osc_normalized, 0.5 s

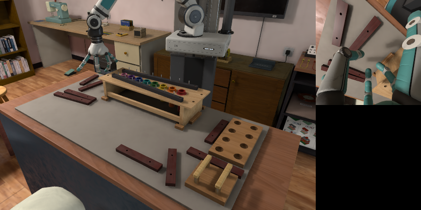R 366 -413 118, 0 1 -100, 55 84 0, 44, tips 0 -30 147, 112 -37 129, 18 24 147, -17 24 146, -111 -36 131. Base. Camera 1354 310 571, -81 -32 -50, -36 93 0

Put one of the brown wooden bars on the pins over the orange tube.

[-0.018, -0.266, -0.275, 0.002, -0.003, 0.314, 0.44, 0.000, 0.000, 0.000, 0.000, 0.000, 0.000, 0.000, 0.000, 0.000, 0.000, 0.000, 0.000, 0.000, 0.000, 0.000, 0.000, 0.000, 0.000]
